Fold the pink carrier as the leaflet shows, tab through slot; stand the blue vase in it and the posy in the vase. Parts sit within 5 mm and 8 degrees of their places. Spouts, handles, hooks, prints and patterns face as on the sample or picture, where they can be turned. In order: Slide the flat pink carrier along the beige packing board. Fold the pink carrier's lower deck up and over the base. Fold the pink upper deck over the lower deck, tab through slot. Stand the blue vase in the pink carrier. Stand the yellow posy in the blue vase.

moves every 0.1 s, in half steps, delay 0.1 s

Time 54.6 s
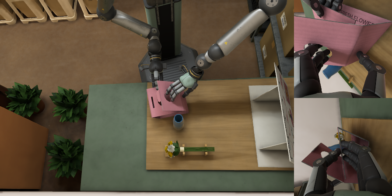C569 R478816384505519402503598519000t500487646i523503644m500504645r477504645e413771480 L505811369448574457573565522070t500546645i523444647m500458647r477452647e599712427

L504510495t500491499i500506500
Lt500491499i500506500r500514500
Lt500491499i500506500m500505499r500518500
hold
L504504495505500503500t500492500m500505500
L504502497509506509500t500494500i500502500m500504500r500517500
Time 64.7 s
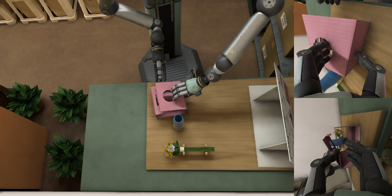C569 R482817399505519402503598519014t500483645i523514646m500515646r477515647e416771489 L508813370434574486573567514070t500544645i523457647m500457647r477457647e596711425

L491502500501500489500
L491502500501500489500
Le484490488
hold
hold
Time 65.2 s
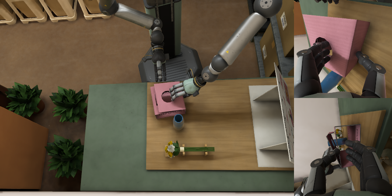C569 R482817399505519402503598519013t500483645i523514646m500515646r477515647e416771489 L506814370440579486578561514070t500544645i523457647m500457647r477457647e592709422

hold
hold
Li500501499
L498500504
hold
Li500501500
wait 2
L496500503
L495502502501500498500
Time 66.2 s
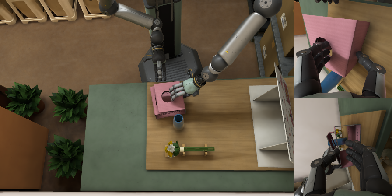C569 R482817399505519402503598519013t500483645i523514646m500515646r477515647e415771489 L506814370440579486578561514070t500544645i523457646m500457647r477457647e592708422

L495504502i500501501
L497504501501500498500
L504504502
L507502503499500497500
Lr500501499
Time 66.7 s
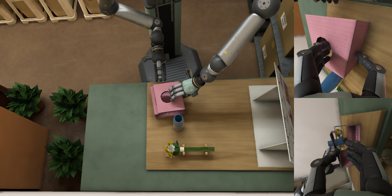C569 R482817399505519402503598519013t500483645i523514646m500515646r477515647e415771489 L506815370441580487578560514070t500544645i523457647m500457647r477457647e591709421

Li500502500
hold
hold
L502504501498500508500t500504501i500498500m500497500r500497501
L504508502498500517500t500507501i500494500m500493500r500493501
L505512503497500521500t500508500i500491500m500492500r500492501
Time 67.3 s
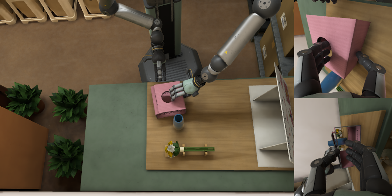C569 R482817399505519402503598519013t500483645i523514646m500515646r477515647e415771489 L506816370440579486577562514071t500545645i523457647m500457647r477457646e592710422

L503510504497500521500i500492500r500493500
L505510503496500522500i500494499
L503510504496500522500i500499500r500497500
L503508504497500516500i500501500r500499500
L502504501497500510500i500503500
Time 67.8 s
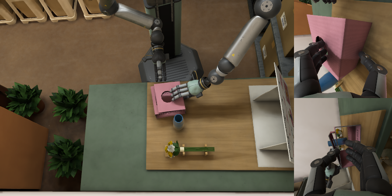C569 R482817399505519402503598519013t500483645i523514646m500515646r477515647e415771489 L507819371425565485564576512085t500552645i523446647m500449647r477447647e596720428

Lr500502500
L501500503t500499500i500501500r500499500
Lt500495500i500502500m500502500r500502500
L499500502t500494500i500503500
Lr500503500
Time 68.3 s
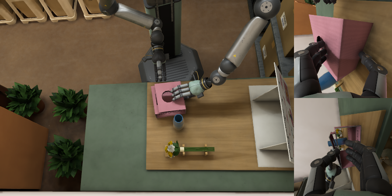C569 R482817399505519402503598519013t500483645i523514646m500515646r477515647e415771489 L508819371423561484560579511085t500552645i523447646m500449647r477446647e597722429

L497500501501500498500m500502500
L497502501500500496500i500503501
L499504502501500494500i500504501r500503501
L501504503501500494500t500497500i500503500m500502500r500503500
L501504503501500494500t500499500i500502500m500501500r500502500
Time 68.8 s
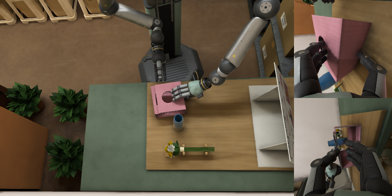C569 R482817399505519402503598519013t500483645i523514646m500515646r477515647e415771489 L508820371424563484562577512079t500548645i523448647m500451647r477448647e596721429

L503504504501500494500i500501500r500501500
Lt500501500m500499500r500501500
L501502503t500505500m500498500
Lm500498500r500503500
Li500503500
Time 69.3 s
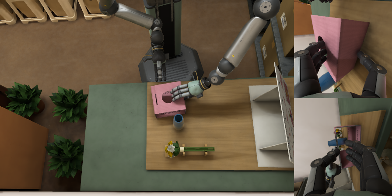C569 R482817399505519402503598519013t500483645i523514646m500515646r477515647e416771489 L508821371426566484565575512082t500549645i523447646m500450647r477447646e596720428

Lr500504500
Li500504500
L499498502500500500500t500501500r500504500
Li500505501r500505501
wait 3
L501504503
L504506502501498498500
Li500504500r500504500
hold
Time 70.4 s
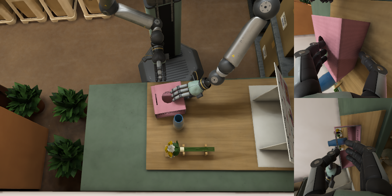C569 R482817399505519402503598519013t500483645i523514646m500515646r477515647e415771489 L508821370426566484564576512086t500552645i523448647m500449647r477448647e596721428

Li500505500
hold
R496496503 L502500501i500506500r500506500
R480484506501500498500 L505490503
R462472510503502493500 L512478503503498499500
R454468507509504482500 L520472505509486509500
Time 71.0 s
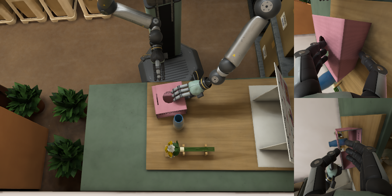C569 R479815399505520402504598520013t500483645i523514646m500515646r477515647e413770489 L509819371427566484565575513086t500552645i523452646m500449647r477451646e596720428

R455470501512508470500 L529472505517472519500i500498500r500498500
R459474493514508467500 L534476508521464526500i500496500r500497500
R460476490516508468500 L533476505522464528500r500496500
R460476487516510468500 L533476505523464527500
R457476484515510465500 L531474504521464526500e539516548
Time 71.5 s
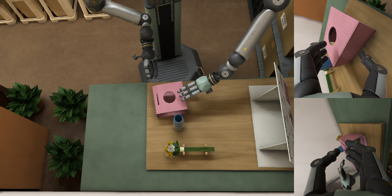C569 R467807398506531405532590531013t500483645i523514646m500515646r477515647e399764490 L517813371420554473541581542086t500552645i523450647m500449647r477450647e608723438

R458478482515508465500 L527472504521464526500e534514545
R458478482517508466500 L526472501520464527500
R459480483517508466500 L524470501518464527500
R460480481516508468500 L521470497521464526500
R459480478516510468500 L515468492521464526500
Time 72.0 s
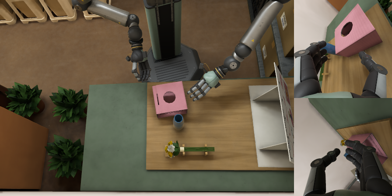C569 R457802393510542410561569539013t500483645i523514646m500515646r477515647e384755486 L524805371421542455503576565086t500552645i523449647m500449647r477449647e618727452

R458482476515510465500 L506468487518464527500t500497500i500502500m500501500r500502500
R459482474515508465500 L493472481518464527500i500501500r500501500
R461484475516508468500 L484480477519464525500t500494500i500503500m500502500r500503500e489524508
R461484475517510466500 L476486475520464527500t500499500i500502500m500502500r500502500e481530502
R460484472517510466500 L472492475520462527500t500499500e475536501
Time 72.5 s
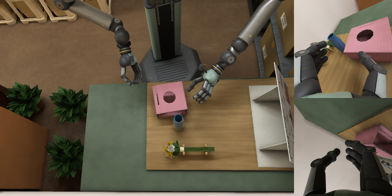C569 R446798386518550415582540541013t500483645i523514646m500515646r477515647e368738475 L524798365430533437462558572081t500549645i523451646m500450647r477451647e619732459

R461484470515508465500 L470496474518462527500t500495500i500504500m500503500r500504500
R464488469515508465500 L472498475518462527500t500502500i500501500m500501500r500501500
R468490469517508466500 L474502476518464527500t500501500m500501500
R475492470514508471500 L475504474518464527500i500498500r500499500
R486494482509506482500 L475506474518464527500t500501500r500499500
